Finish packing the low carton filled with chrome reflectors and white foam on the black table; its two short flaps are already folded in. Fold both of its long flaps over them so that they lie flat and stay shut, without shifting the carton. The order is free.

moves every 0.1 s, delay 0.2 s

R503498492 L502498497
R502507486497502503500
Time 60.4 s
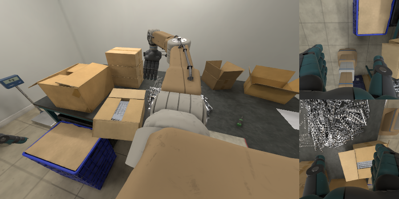C540 R507589450500600499472499404157t500404681i543593684m514593684r486593684l457593684e535529371 L357602281501600500526500596156t500597680i543407683m514407683r486407683l457407683e414560224

R499522476492504508500
R499531469489505510500
R499532467488506511500
R498532466488506511500
R497532464488506511500
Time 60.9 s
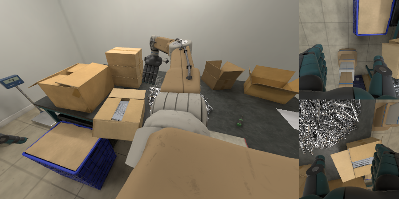C540 R506599442489598486468484407157t500404681i543593684m514593684r486593684l457593684e538531371 L357602281501600500526500596156t500597680i543407683m514407683r486407683l457407683e414560224

R498530464489507511500
R498530463489507512500
R498528463489507512500
R498528462489507512500
R498528461489507512500
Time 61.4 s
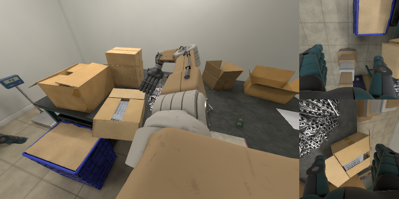C540 R502618426467589468463456418157t500404681i543593684m514593684r486593684l457593684e547536369 L357602281501600500526500596156t500597680i543407683m514407683r486407683l457407683e413560224

R498528460489507512500
R497526460490507511500
R496526459490508511500
R496525459490509511500
R496525458490509512500
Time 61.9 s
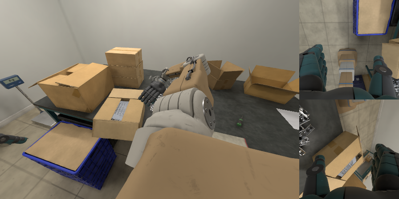C540 R500635406444571457464433435157t500404681i543593684m514593684r486593684l457593684e558546364 L357602281501600500526500596156t500597680i543407683m514407683r486407683l457407683e413560225

R496524458491509512500
R495524458491509511500
R493523457491509511500
R491522458491509510500 L502499498
R489522459491509510500
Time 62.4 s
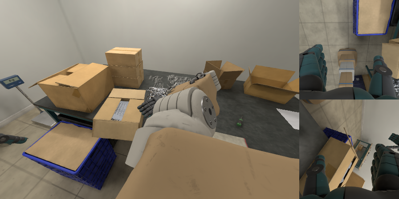C540 R496650384423548458471415456157t500404681i543593684m514593684r486593684l457593684e571561355 L357602281501600500526500596156t500597680i543407683m514407683r486407683l457407683e413560225

R486520461491509511500
R489513471494507508500
R496505487497503503500
hold
hold
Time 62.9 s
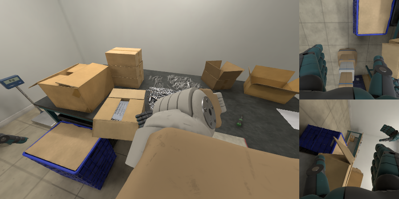C540 R490660366411528465481405473157t500404681i543593684m514593684r486593684l457593684e578580340 L357602282501600500526500596156t500597680i543407683m514407683r486407683l457407683e413559225

R501498499
hold
R501497498
R502496497
R502496497
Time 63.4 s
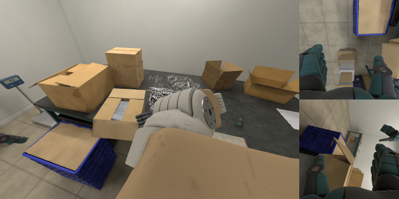C540 R490660366411528464481405474157t500404681i543593684m514593684r486593684l457593684e578581339 L357602282501600500526500596156t500597680i543407683m514407683r486407683l457407683e413559225

hold
hold
hold
R487505487497505505500
R473511478493509510500
R464510478492511513500
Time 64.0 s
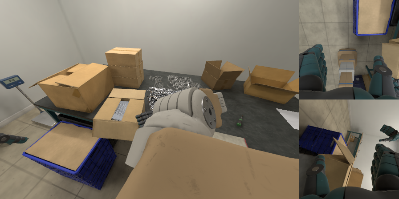C540 R490659366411528464481405473157t500404681i543593684m514593684r486593684l457593684e578580339 L357602282501600500526500596156t500597680i543407683m514407683r486407683l457407683e413559225

R461503485493511513500
R468490487492509512500
R477478485490508512500
R488467485489508511500
R495461486489507511500
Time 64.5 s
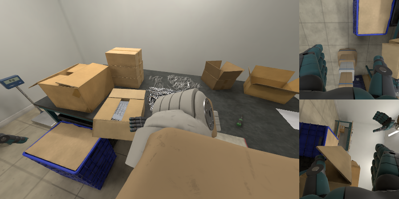C540 R472661357402503479499401490157t500404681i543593684m514593684r486593684l457593684e574599326 L357602282501600500526500596156t500597680i543407683m514407683r486407683l457407683e413559226

R498458491489506511500
R496458497488506511500
R493459506489505511500
R492461514491504510500
R496463520492504508500
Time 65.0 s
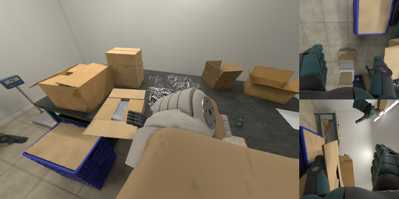C540 R468641353402480494519402511157t500404680i543593684m514593684r486593684l457593684e580596319 L357602282501600500526500596156t500597680i543407683m514407683r486407683l457407683e413559226

R502466524492505507500
R506470528493505506500
R507475533494505505500t500499500
R508483536494505504500
R509489539495506502500
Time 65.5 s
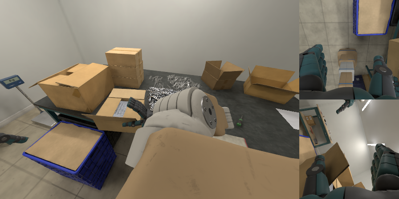C540 R467622365406468506533409525157t500404680i543593684m514593684r486593684l457593684e583589326 L357602282501600500526500596156t500597680i543407683m514407683r486407683l457407683e413559226

R509496540495507501500
R510501540495508500500
R511506538495508500500
R512510537495508499500t500501500
R513514535496508498500
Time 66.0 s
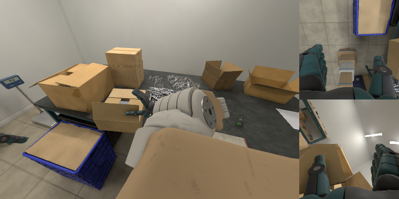C540 R470618387408467519538413531157t500403680i543593684m514593684r486593684l457593684e580584335 L357602282501600500526500596156t500597680i543407683m514407683r486407683l457407683e413559225

R513516532496507498500
R514519527495507498500
R515518522495507497500
R518515519495507497500
R520511517495506498500
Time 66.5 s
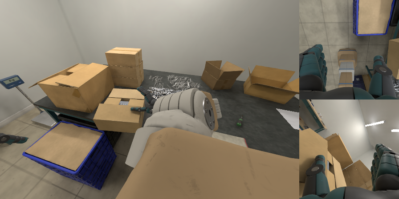C540 R477627406410472533540415534157t500404681i543593684m514593684r486593684l457593684e575588337 L357602282501600500526500596156t500597680i543407683m514407683r486407683l457407683e413560225

R525506520495506498500
R529500525495507497500
R534497530495507497500t500499499
R536496533495508497500t500499500
R536498536495509496500
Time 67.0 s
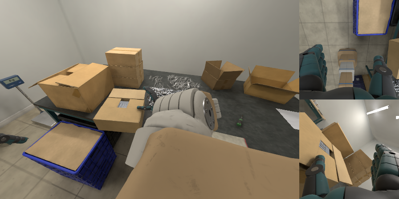C540 R489633419413480546540417538157t500404680i543593684m514593684r486593684l457593684e575586338 L357602282501600500526500596156t500597680i543407683m514407683r486407683l457407683e413560225

R532502537495510496500
R525508540494512496500t500501500
R517514541494514495500
R509519543493515495500
R502521542493515495500
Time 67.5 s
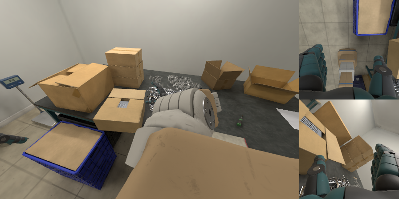C540 R506635440421491561540418541157t500403680i543593684m514593684r486593684l457593684e574582342 L357602281501600500526500596156t500597680i543407683m514407683r486407683l457407683e413560225

R495522542493515496500
R491521538493515496500
R492512522495510497500
R497502505
hold
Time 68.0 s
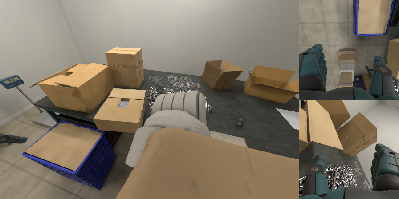C540 R506648465439506579544420540157t500404680i543593684m514593684r486593684l457593684e558590348 L357602281501600500526500596156t500597680i543407683m514407683r486407683l457407683e413560225

hold
hold
hold
R498497498
R498496498
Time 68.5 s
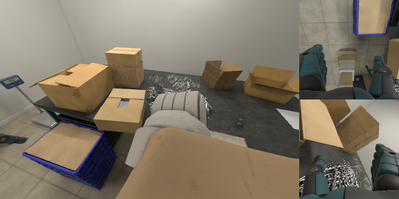C540 R506649467442508581545420540157t500404680i543593684m514593684r486593684l457593684e556591349 L357602281501600500526500596156t500597680i543407683m514407683r486407683l457407683e413560225

hold
hold
R500496497
hold
R496500503499503500500
R489507520496508499500
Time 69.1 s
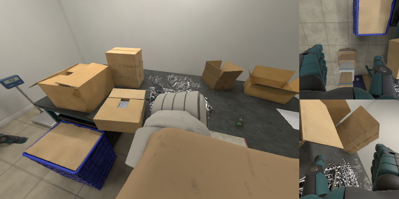C540 R505649467442508581545420540157t500404680i543593684m514593684r486593684l457593684e556591349 L357602281501600500526500596156t500597680i543407683m514407683r486407683l457407683e413560225

R480511533493512498500
R474507536491514498500
R474496529491511501500
R478477516494505506500
R484463503497499510500
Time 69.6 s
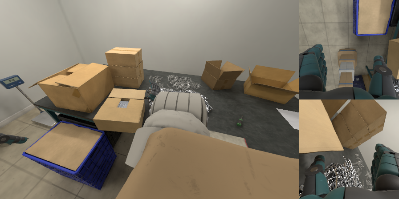C540 R497654481455517588549423540157t500404680i543593684m514593684r486593684l457593684e538594354 L357602281501600500526500596156t500597680i543407683m514407683r486407683l457407683e413560225

R489456492499494512500
R489456484501491512500 L504498497
R489458477501490511500
R489463472500490510500
R489468467500489509500
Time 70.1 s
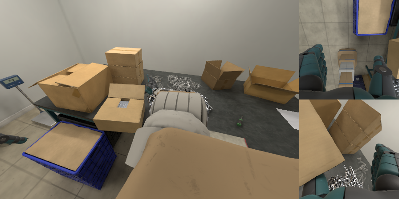C540 R488638484449514585560435547157t500404680i543593684m514593684r486593684l457593684e544586357 L358602281501600500526500596156t500597680i543407683m514407683r486407683l457407683e413560225

R490475462500489508500 L502498497
R492482458500489507500
R493489456500489506500
R493495456500490505500 L502498498
R493501456499491504500
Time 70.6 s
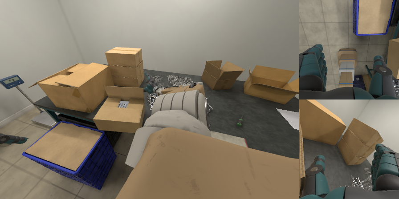C540 R483625466432506573559445559157t500404680i543593684m514593684r486593684l457593684e562574356 L357602281501600500526500596156t500597680i543407683m514407683r486407683l457407683e413560225

R494506456499492503500t500499500
R495509458500493503500
R496512459500493502500
R497514461500494501500
R498516465500496500500
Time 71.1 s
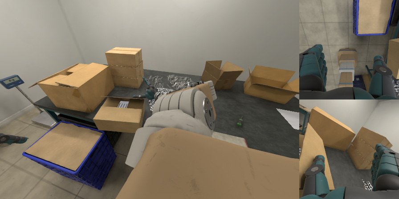C540 R479628444422503563553450568157t500403680i543593684m514593684r486593684l457593684e571572350 L357602281501600500526500596156t500597680i543407683m514407683r486407683l457407683e413560225

R499517470500497500500
R500520476500497499500t500501501
R500518483501498498500
R500509491
R501500497
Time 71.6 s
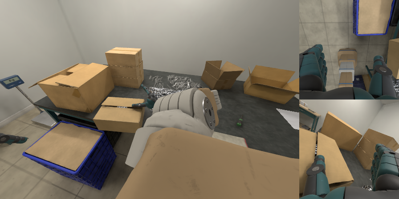C540 R478638427418503558549450572157t500403680i543593684m514593684r486593684l457593684e575580343 L357602281501600500526500596156t500597680i543407683m514407683r486407683l457407683e413559225

hold
hold
hold
hold
R502498499
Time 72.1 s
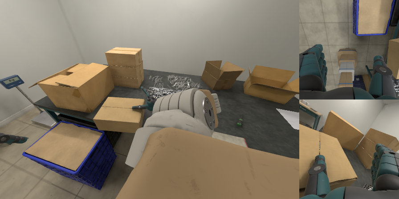C540 R478641426418503557548449572157t500404681i543593684m514593684r486593684l457593684e575583341 L357602282501600500526500596156t500597680i543407683m514407683r486407683l457407683e413559225

hold
R502497498
Rt500500499
hold
hold
R500499499
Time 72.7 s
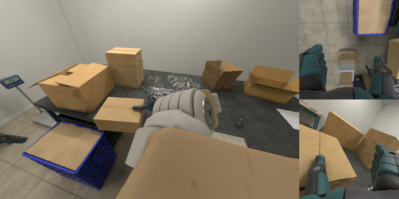C540 R479641426418503557548449572157t500404681i543593684m514593684r486593684l457593684e575582341 L357602282501600500526500596156t500597680i543407683m514407683r486407683l457407683e413559225

R500501499t500499500
R501502498
R501497498
Rt500498499
hold
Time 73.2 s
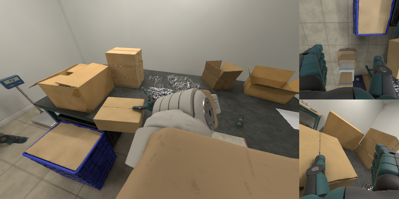C540 R479642426418503557548450572157t500405681i543593684m514593684r486593684l457593684e574584341 L357602282501600500526500596156t500597680i543407683m514407683r486407683l457407683e413559225

hold
hold
hold
R501482501500499502500
R501466505499498505500
R500459506499497505500
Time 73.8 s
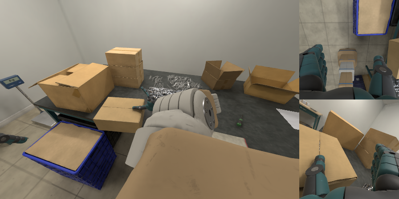C540 R479641426418503557548450572157t500404680i543593684m514593684r486593684l457593684e575583341 L357602282501600500526500596156t500597680i543407683m514407683r486407683l457407683e413559225

R500459506499497505500
R499459506499497506500
R499462505500498506500
R500475502
hold
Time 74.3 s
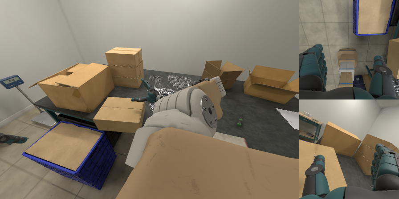C540 R478620430415497552548457576157t500403680i543593684m514593684r486593684l457593684e576566349 L357602281501600500526500596156t500597680i543407683m514407683r486407683l457407683e413559225

R501496498500500501500
hold
hold
hold
hold
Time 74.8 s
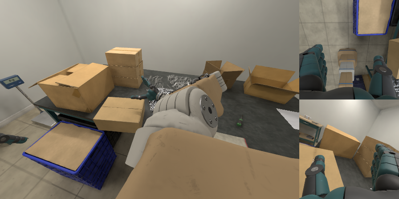C540 R478617430415496552549458576157t500403680i543593684m514593684r486593684l457593684e575560351 L357602281501600500526500596156t500597680i543407683m514407683r486407683l457407683e413560225

hold
hold
hold
hold
hold
